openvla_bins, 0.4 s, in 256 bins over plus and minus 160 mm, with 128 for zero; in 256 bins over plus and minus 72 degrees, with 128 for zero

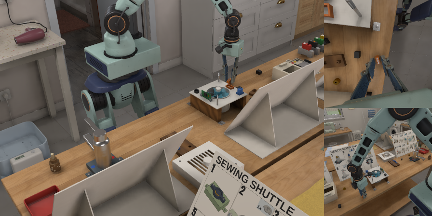R 307 -139 1834, 4 84 54, -85 -26 47, 24. Base. Camera 921, -5 -84 -54

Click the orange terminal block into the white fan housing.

128 130 129 128 128 128 44 128 128 128
